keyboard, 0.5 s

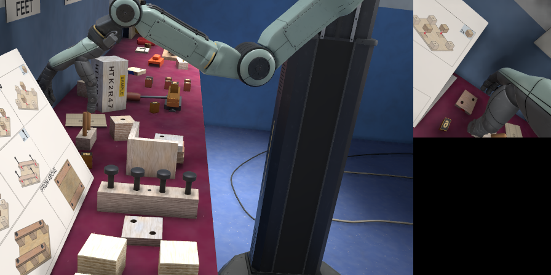R -293 334 1019, 2 100 0, -100 2 1, 85, tips 20 4 149, 28 108 150, 5 109 150, -16 109 146. Base. Camera 478, 4 35 94, 99 -11 0

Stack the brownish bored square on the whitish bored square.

> a42 f58 s6 x1
